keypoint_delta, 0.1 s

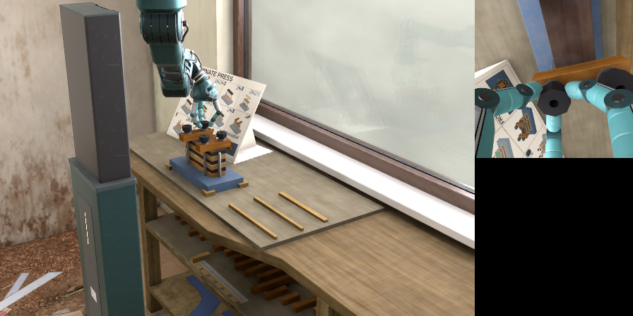R -124 729 2176, -1 100 0, -98 -1 20, 30, tips 0 -23 151, 20 11 152, -21 12 152. Base. Camera 926, 0 37 93, 100 0 0

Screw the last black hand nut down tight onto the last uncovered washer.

R501500500482500493518500507t500503499i496498498m504498498 B500500500
